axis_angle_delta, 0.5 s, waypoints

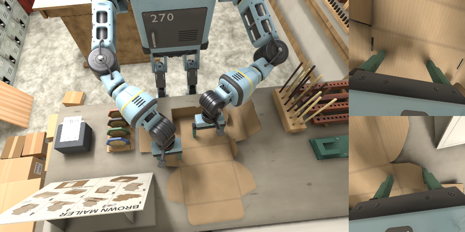R 605 -69 22, 17 5 -98, 4 -100 -4, 72. L 505 104 16, 16 1 -99, 5 -100 0, 106. Base. Camera 838 -39 840, -47 0 -89, 8 100 -4

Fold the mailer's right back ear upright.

right position: 0.1 2.3 2.5; rotation: 0.66 0.70 -0.29 0.6; gripper: 5.8
left position: -0.2 0.1 -1.7; rotation: 0.45 0.86 0.24 0.7; gripper: 10.6
base: 0.0 0.0 0.0
